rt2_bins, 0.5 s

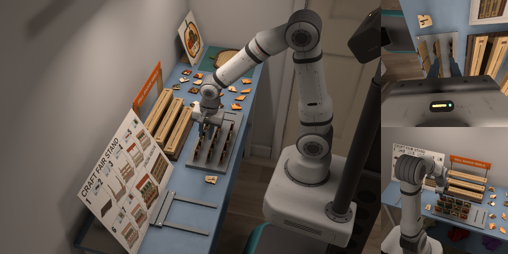R 444 36 919, 8 -1 -100, 99 13 8, 26. Camera 1 1181 2010, 31 -69 -65, -92 -40 -1

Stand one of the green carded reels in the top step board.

0 114 133 107 128 128 128 195
